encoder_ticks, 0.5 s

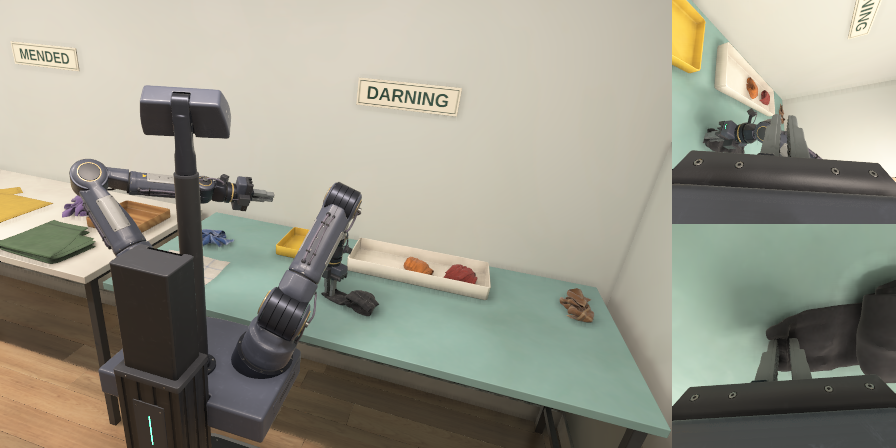R joints -4 41 -4 95 -24 46 38, 503 -203 14, 1 0 -100, -34 -94 0, 13. L joints 63 26 94 120 -159 -1 -174, 470 27 356, 63 -76 -18, -15 -34 93, 8. Torso joints 458. Base. Camera -791 -537 861, 89 23 -40, 28 -96 8
2006,2520,2005,3127,1770,2574,2484,13,2760,2346,3123,3411,240,2039,73,8,458,0,0,2048

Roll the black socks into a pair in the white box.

2013,2518,2003,3132,1768,2569,2478,7,2760,2346,3122,3411,240,2039,73,9,458,0,0,2048
